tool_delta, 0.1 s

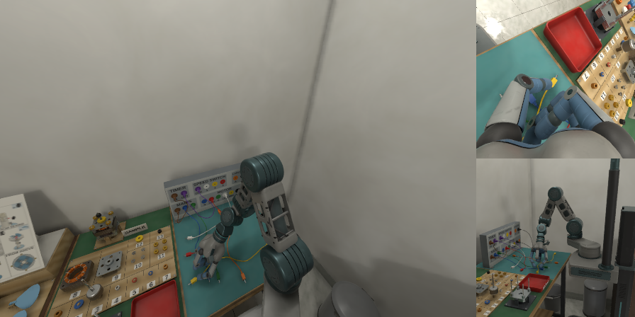R -161 714 322, -53 76 -38, -58 1 82, 21, tips 0 -22 158, -23 0 94, 0 18 158, 17 0 122. Base. Camera 761, 0 51 86, 100 0 0

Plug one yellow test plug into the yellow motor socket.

R496499527499502500499t500499500i499500505m500500499r507500486
